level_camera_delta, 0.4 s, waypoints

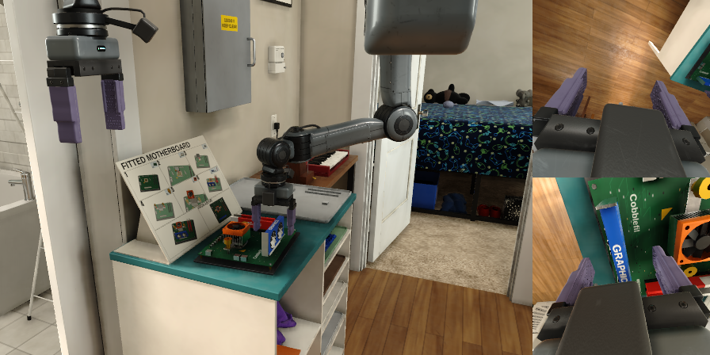R 18 456 1068, 0 100 0, -95 0 32, 86. L -247 102 605, 0 100 0, 24 0 97, 94. Base. Camera 1321, 0 28 96, 100 0 0

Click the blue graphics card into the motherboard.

R504450509500500500500 L500500500 B500500500
